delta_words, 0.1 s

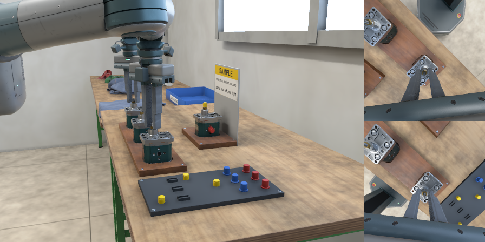R -84 245 939, 0 100 0, 75 0 -66, 22. L -186 245 1304, 0 100 0, -92 0 38, 22. Base. Camera 368, 0 25 97, 100 1 0

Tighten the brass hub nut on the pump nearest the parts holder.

R right 0 tipaway 0 L right 0 tipaway 0 B500500500
